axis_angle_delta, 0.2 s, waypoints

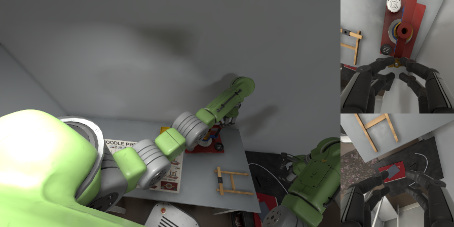R 512 -361 189, 0 0 -100, 100 -2 0, 31, tips 18 -24 147, 18 23 147, -18 23 147, -18 -23 146. L 634 -23 242, 0 0 -100, 77 64 0, 8, tips 19 12 146, 18 -12 146, -18 -12 147, -18 12 147. Base. Head 28 50. Camera 103 34 848, 56 30 -77, 47 -88 0

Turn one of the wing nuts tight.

right gripper: 3.1; thumb: 0.0 0.0 0.0; index: 0.0 0.1 0.0; middle: 0.0 0.0 0.0; ring: 0.0 0.0 0.0
left position: 0.0 0.0 0.0; rotation: -0.01 0.02 1.00 26.0; thumb: 0.0 0.0 0.0; index: 0.0 0.1 0.0; middle: 0.0 0.0 0.0; ring: 0.0 0.0 0.0
base: 0.0 0.0 0.0
head: -0.1 0.0
